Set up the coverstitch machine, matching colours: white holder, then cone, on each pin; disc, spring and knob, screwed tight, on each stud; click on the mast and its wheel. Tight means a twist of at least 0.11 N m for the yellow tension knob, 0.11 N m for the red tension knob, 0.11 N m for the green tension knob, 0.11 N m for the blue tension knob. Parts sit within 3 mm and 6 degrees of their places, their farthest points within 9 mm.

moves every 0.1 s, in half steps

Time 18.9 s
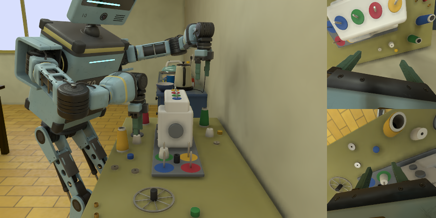C516 R473601521501600501519499598056e429553458 L547550568500600500549500587110e520517638

R478508608501490502500
R485510610501490502500
R488514607500490500500
R491524603500490500500
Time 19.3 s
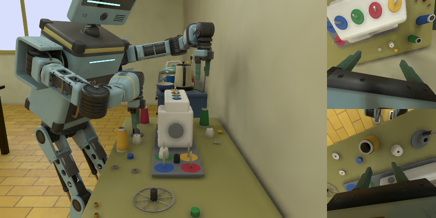C516 R467603548500600501510499599056e442556474 L547550568500600500549500587110e521517638

R494534588502490499500
R494546560502492499500
R495546534500494500500
R498536511
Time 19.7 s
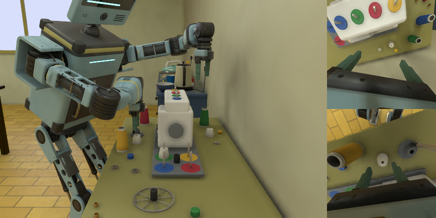C516 R466612562500600501505499600056e446562486 L547550568500600500549500587110e521517638

R499522503
R502510499
hold
hold
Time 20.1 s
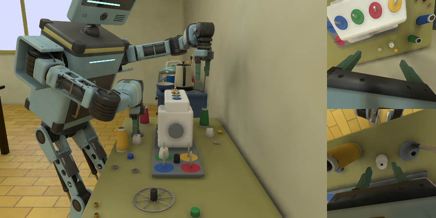C516 R466615562500600501504499600056e446563487 L547550568500600500549500587110e520517638

hold
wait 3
R502516499
R502530499
R500538500
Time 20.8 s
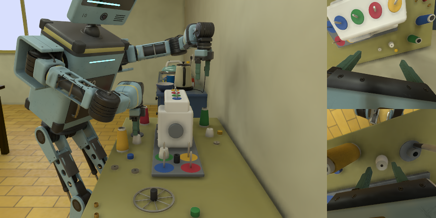C516 R466618562500600501504499600056e445564487 L547550568500600500549500587110e521517638

R500540500
R499532498
R500522500
R500512500
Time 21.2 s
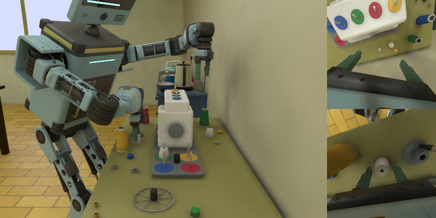C516 R466625562500600501504499600056e444567487 L547550568500600500549500587110e521517638

hold
hold
hold
R500498500500500500460
R500498500500500500460
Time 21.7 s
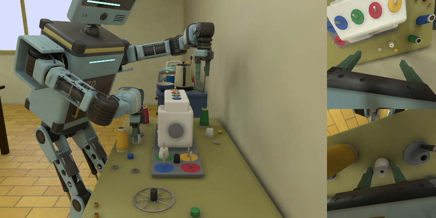C516 R467625562500600501504499600043e444567487 L547550568500600500549500587110e520517638

R500500500500500500460
R500500500500500500461
hold
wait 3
R500480500
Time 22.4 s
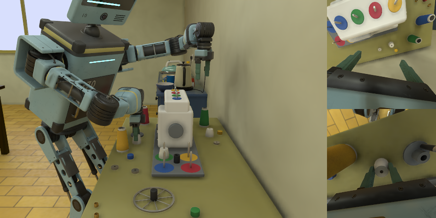C516 R467625562500600501504499600039e444567487 L547550568500600500549500587110e521517638

R500458500
R500436496
R502420489500502500500
R503412473500504500500
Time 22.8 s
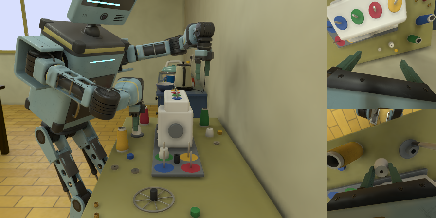C516 R467609560500600501505499600039e446561485 L547550568500600500549500587110e521517638

R505412456500504500500
R506424436501504502500
R506440419501504502500
R508460405500504500500
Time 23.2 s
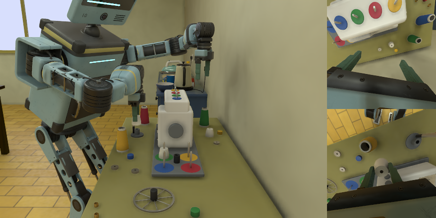C516 R468594545500600502508498600039e443552474 L547550568500600500549500587110e520517638

R508476399
R512488395498502501500
R521494396498504501500
R539496404500504500500
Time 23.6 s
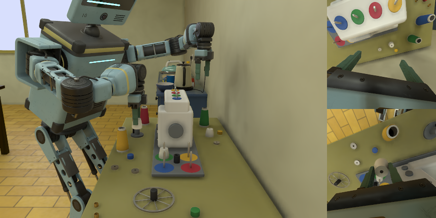C516 R472592523500600501510499599039e431548459 L547550568500600500549500587110e520517638

R558494415500504500500
R576496436
R592496455497504499500
R601496478
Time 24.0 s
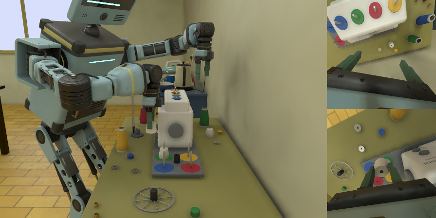C516 R489591510500600502513499599039e430545457 L547550568500600500549500587110e520517638

R607494495499502498500
R608498505499504498500
R609502511
R603508513497502499500
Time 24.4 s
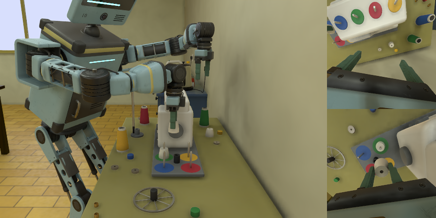C516 R512591511499600502515498599039e443542470 L547550568500600500549500587110e520517638

R594516512497504497500
R574530509
R549542505
R523542504
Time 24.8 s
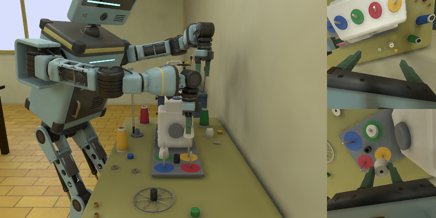C516 R525597512500600501517499599039e452542486 L547550568500600500549500587110e521517638

R508532504
R501516502
R501506502
hold
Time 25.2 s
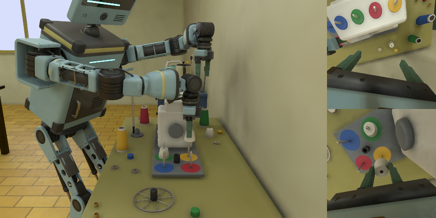C516 R526601513501600501517499599039e452544488 L547550568500600500549500587110e520517638

hold
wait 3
R498504505
R494510507
R495514504
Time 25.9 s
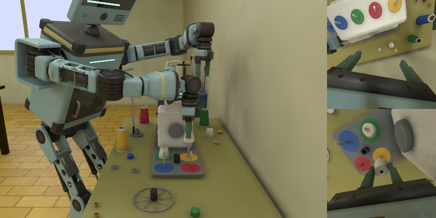C516 R526603514501600501517499599039e452545487 L547550568500600500549500587110e520517638

R498516501
R500522500
R500530500
R500540500
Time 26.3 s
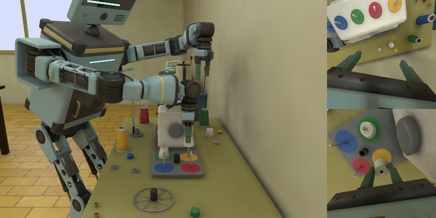C516 R526608514500600501517499599039e452547488 L547550568500600500549500587110e521517638

R500550500
R498552501
R498546501
R498536501
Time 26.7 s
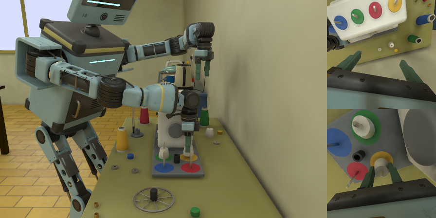C516 R526619514501600501517499599039e452552491 L547550568500600500549500587110e521517638

R498524501
R498514501
hold
hold
R498502501501500502514
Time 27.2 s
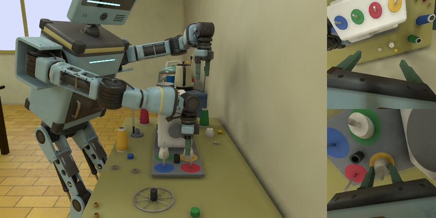C516 R526621514501600501517499599039e452553492 L547550568500600500549500587110e520517638

hold
hold
hold
R500494500
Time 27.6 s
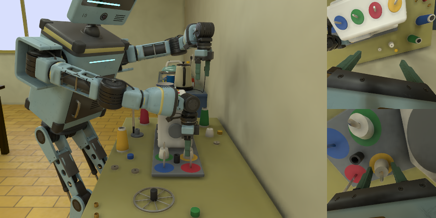C516 R525621514500600502517498599053e452554492 L547550568500600500549500587110e520517638

R502478499
R502458499500500500508
R500434500
R493418494
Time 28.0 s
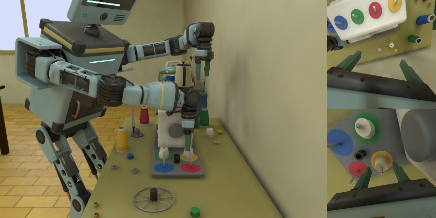C516 R526613514500600501517499599061e452549489 L547550568500600500549500587110e521517638

R471422474
R448436451e457484413
R431456434
R422472428
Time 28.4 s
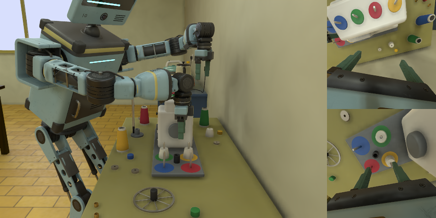C516 R516598504501600501517499599061e444545473 L547550568500600500549500587110e521517638

R414480436
R407482451
R402478483
R400472511501502502500
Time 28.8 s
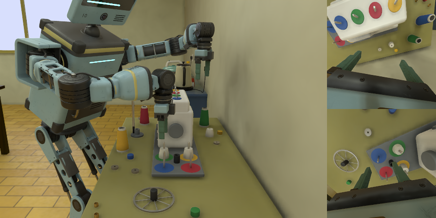C516 R500594494501600501517499599061e429544456 L547550568500600500549500587110e521517638

R406472541
R414472562
R422472578503500503500
R429474584
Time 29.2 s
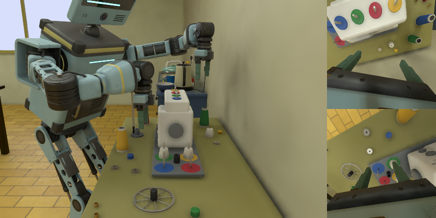C516 R480587503501600500517499599061e422543451 L547550568500600500549500587110e521517638

R434476586
R436480587e533472520
R436486592e539468524
R438496591
